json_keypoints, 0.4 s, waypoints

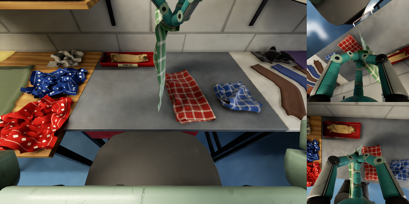R 605 -37 1133, 39 12 -91, -38 -88 -28, 1, tips 0 -10 144, 5 3 142, -9 4 143. L 352 -39 1133, -1 0 -100, 4 100 0, 0, tips 0 8 142, 4 -2 141, -11 -2 142. Base. Head 0 52. Camera 101 0 1204, 62 0 -79, 0 -100 0
{"right": {"points": [558.0, -51.1, 1242.6, 608.9, -27.5, 1136.0, 600.6, -46.4, 1130.0], "thumb": [0.0, -10.0, 143.6], "index": [5.1, 3.5, 141.8], "middle": [-9.4, 3.6, 142.5]}, "left": {"points": [353.1, -39.9, 1252.7, 352.4, -29.5, 1132.8, 351.7, -49.4, 1132.7], "thumb": [0.0, 7.7, 142.3], "index": [4.4, -1.6, 140.9], "middle": [-10.6, -2.3, 142.2]}, "base": [0.0, 0.0, 0.000], "head": [0.002, 0.900]}

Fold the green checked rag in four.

{"right": {"points": [551.8, -43.6, 1219.8, 606.9, -12.8, 1115.9, 591.8, -46.5, 1105.1], "thumb": [0.0, 10.7, 130.4], "index": [-17.8, -10.5, 121.7], "middle": [16.6, -9.8, 122.4]}, "left": {"points": [348.6, -36.3, 1230.4, 348.6, -17.5, 1110.4, 347.1, -54.2, 1110.3], "thumb": [0.0, -10.0, 130.3], "index": [-17.5, 9.8, 122.2], "middle": [17.0, 9.9, 122.0]}, "base": [-0.1, -0.3, 0.000]}
